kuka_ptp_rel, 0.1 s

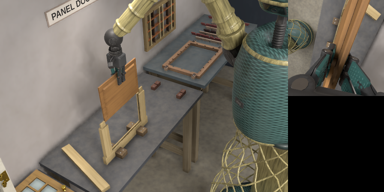R joints 157 4 -18 114 7 -43 -58, 639 -392 440, 0 1 -100, 58 -82 0, 14. Torso joints 790. Base. Camera 965 976 1397, -25 -75 -61, -93 36 -7

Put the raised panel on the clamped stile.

PTP_REL {A1 -0.49, A2 0.22, A3 0.08, A4 0.08, A5 -0.02, A6 0.61, A7 -0.01}
GRIP(0.0)
